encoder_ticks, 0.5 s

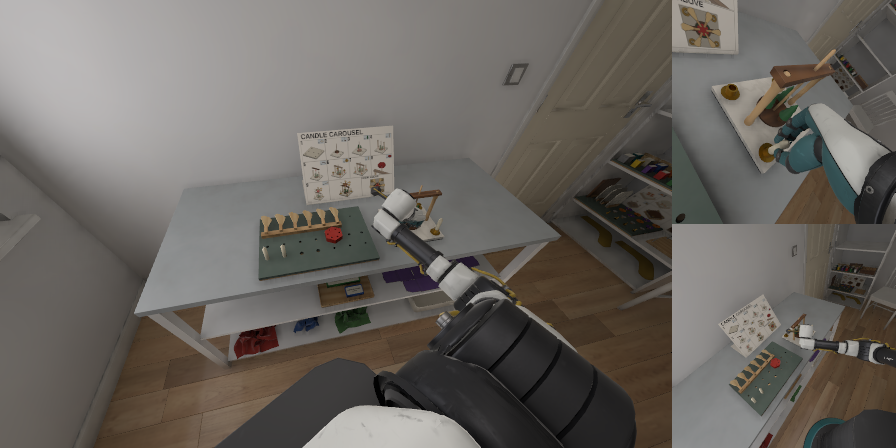R joints 2 46 93 7 -88 87, 383 -592 76, 3 -4 -100, 10 -99 4, 6, tips 15 35 124, 23 56 126, 6 56 125, -10 43 56, -22 42 51. Torso joints 361. Base. Head -36 45. Camera 70 -53 683, 56 -41 -72, -59 -81 1
2066,2571,3101,2125,1052,3034,6,15,35,124,23,56,126,6,56,125,-10,43,56,-22,42,51,361,0,0,2048,1640,2556

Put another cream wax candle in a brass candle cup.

2066,2575,3103,2129,1049,3035,8,15,33,124,23,58,126,6,58,125,-10,43,56,-21,41,52,361,0,0,2048,1640,2555
